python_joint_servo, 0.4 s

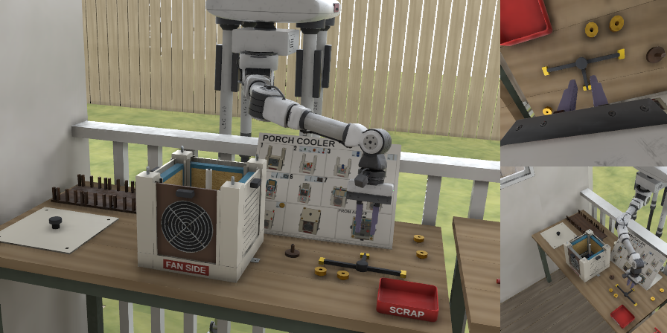R joints -13 89 -98 57 -96 80 73, 776 436 102, 17 -1 -99, -2 -100 0, 26. Torso joints 656. Base. Camera 2147 493 658, -93 -25 -29, -27 96 3
arm.servo_j([-0.223, 1.552, -1.708, 1.003, -1.679, 1.396, 1.268])
arm.gripper.move(0.026)
torso.move(0.656)
base.move(0.000, 0.000, 0.000)

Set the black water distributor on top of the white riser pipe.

arm.servo_j([-0.237, 1.509, -1.731, 0.980, -1.703, 1.350, 1.271])
